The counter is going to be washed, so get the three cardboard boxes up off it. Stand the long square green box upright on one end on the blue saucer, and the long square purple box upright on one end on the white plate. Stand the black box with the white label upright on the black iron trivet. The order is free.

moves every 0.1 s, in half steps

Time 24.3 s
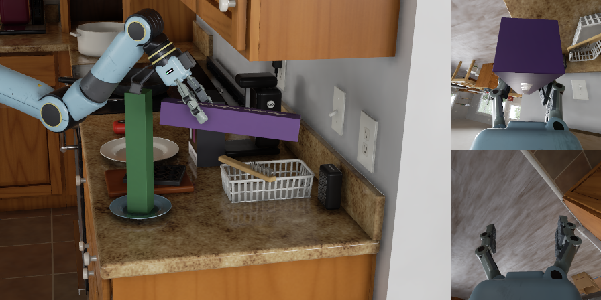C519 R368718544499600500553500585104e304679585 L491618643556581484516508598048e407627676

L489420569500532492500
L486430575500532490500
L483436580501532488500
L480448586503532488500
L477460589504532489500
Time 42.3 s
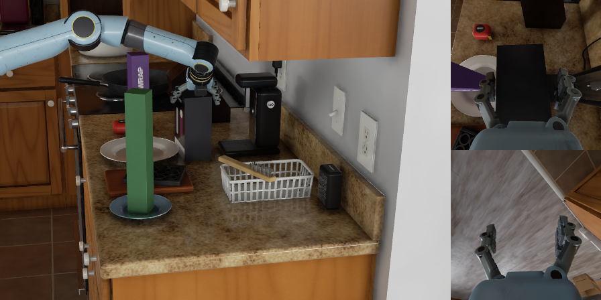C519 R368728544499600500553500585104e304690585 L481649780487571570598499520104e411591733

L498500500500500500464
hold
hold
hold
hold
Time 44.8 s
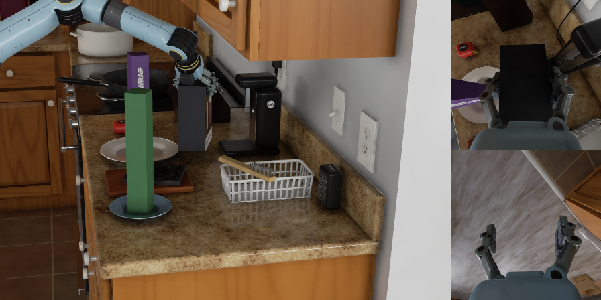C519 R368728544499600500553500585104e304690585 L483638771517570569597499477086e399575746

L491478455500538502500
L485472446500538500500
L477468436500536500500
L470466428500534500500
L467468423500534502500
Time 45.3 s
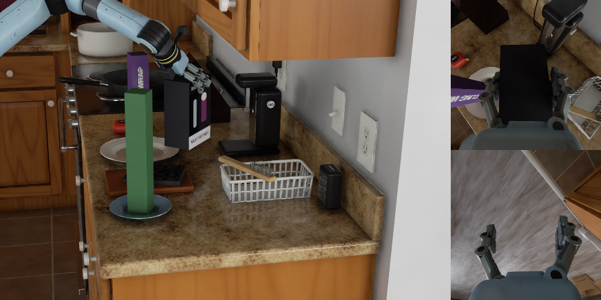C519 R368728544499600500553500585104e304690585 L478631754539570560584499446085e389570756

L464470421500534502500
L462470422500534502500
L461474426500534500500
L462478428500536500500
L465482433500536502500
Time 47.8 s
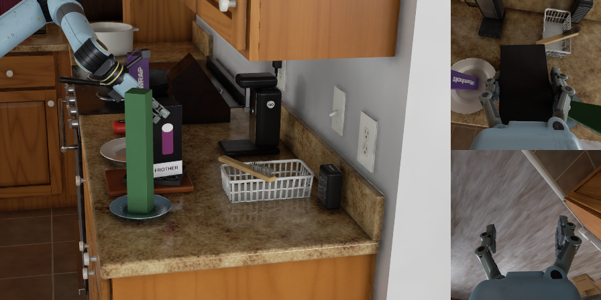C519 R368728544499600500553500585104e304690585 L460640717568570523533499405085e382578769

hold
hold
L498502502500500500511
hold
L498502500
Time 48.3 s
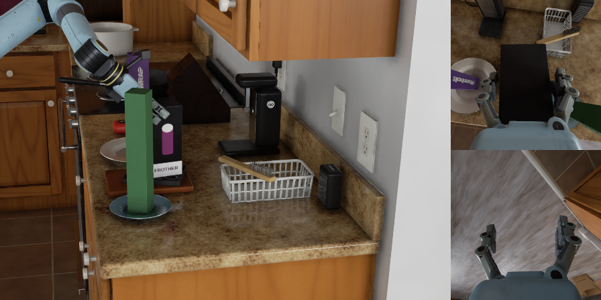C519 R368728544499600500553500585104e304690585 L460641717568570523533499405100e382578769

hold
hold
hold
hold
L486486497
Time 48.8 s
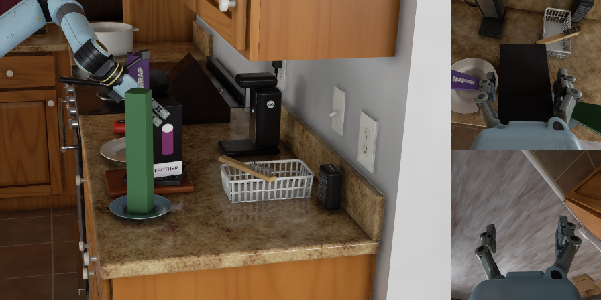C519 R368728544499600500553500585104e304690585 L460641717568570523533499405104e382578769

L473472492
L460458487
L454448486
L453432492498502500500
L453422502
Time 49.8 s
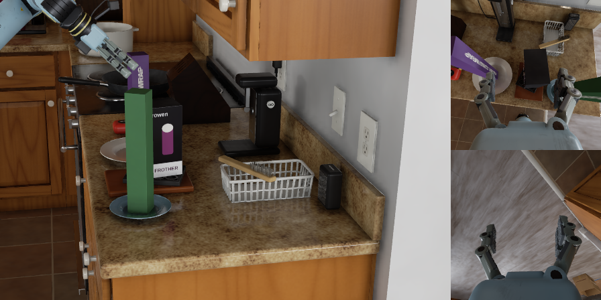C519 R368728544499600500553500585104e304690585 L440610721568570522532499405104e366577779

L486464517
L492480510
hold
hold
hold
hold
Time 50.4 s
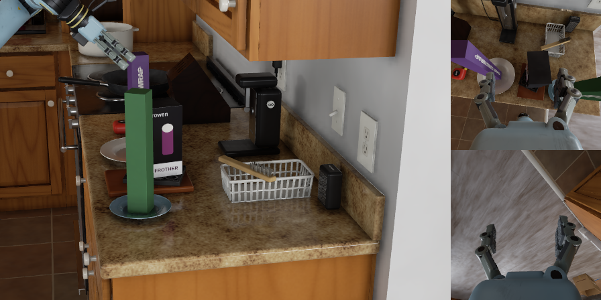C519 R368728544499600500553500585104e304690585 L439606723568569523532500405104e363577780

hold
hold
hold
hold
hold
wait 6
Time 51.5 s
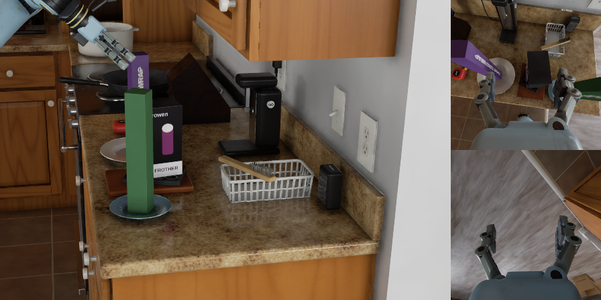C519 R368728544499600500553500585104e304690585 L439606723568569523532500405104e363577780

done
